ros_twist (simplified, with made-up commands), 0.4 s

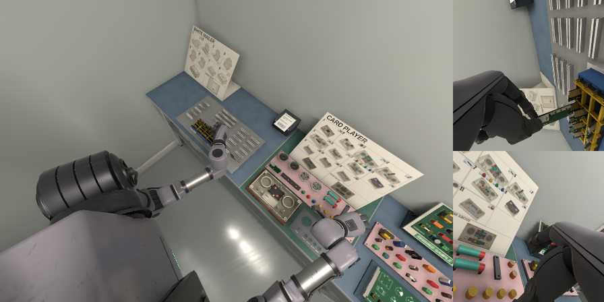R 619 -189 138, 34 -19 -92, 88 -27 38, 96, tips 15 -12 123, 26 105 124, 5 106 125, -16 106 122, -40 102 103. L 387 470 167, -11 92 -37, -99 -11 2, 0, tips 22 -39 124, 21 -54 125, 5 -36 72, -11 -33 67, -26 -32 63. Base. Camera 193 51 869, 23 36 -90, 84 -55 0

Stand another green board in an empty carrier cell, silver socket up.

right_twist: {linear: {x: 0.000, y: 0.000, z: 0.000}, angular: {x: 0.00, y: 0.00, z: 0.00}}
right_gripper: {position: 0.096}
right_thumb: {thumb_x: 0.000, thumb_y: 0.000, thumb_z: 0.000}
right_index: {index_x: 0.000, index_y: 0.000, index_z: 0.000}
right_middle: {middle_x: 0.000, middle_y: 0.000, middle_z: 0.000}
right_ring: {ring_x: 0.000, ring_y: 0.000, ring_z: 0.000}
right_little: {little_x: 0.000, little_y: 0.000, little_z: 0.000}
left_twist: {linear: {x: -0.004, y: 0.000, z: -0.007}, angular: {x: -0.13, y: -0.01, z: -0.11}}
left_gripper: {position: 0.001}
left_thumb: {thumb_x: 0.000, thumb_y: 0.000, thumb_z: 0.000}
left_index: {index_x: 0.000, index_y: 0.000, index_z: 0.000}
left_middle: {middle_x: 0.000, middle_y: 0.000, middle_z: 0.000}
left_ring: {ring_x: 0.000, ring_y: 0.000, ring_z: 0.000}
left_little: {little_x: 0.000, little_y: 0.000, little_z: 0.000}
cmd_vel: {linear: {x: 0.000, y: 0.000}, angular: {z: 0.000}}
